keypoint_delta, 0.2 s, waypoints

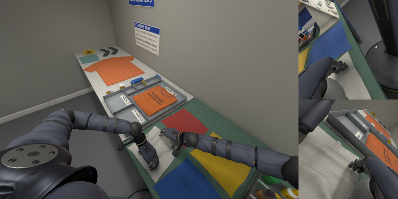R 118 677 312, -5 100 6, -67 -8 74, 90, tips 17 1 125, 21 106 124, 4 106 125, -12 107 122, -28 105 102. L -19 678 203, -3 100 3, -67 -4 74, 96, tips 15 12 123, 21 -105 124, 4 -110 125, -12 -107 121, -28 -104 103. Base. Head 24 44. Camera 695, 0 69 72, 100 0 0

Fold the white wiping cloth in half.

R503505498504501495496500504t501491499i500500500m500500500r500500500l500500500 L501502499499498501499500501t500500500i501501500m500502501r500500500l500499500 B500500500 E500500
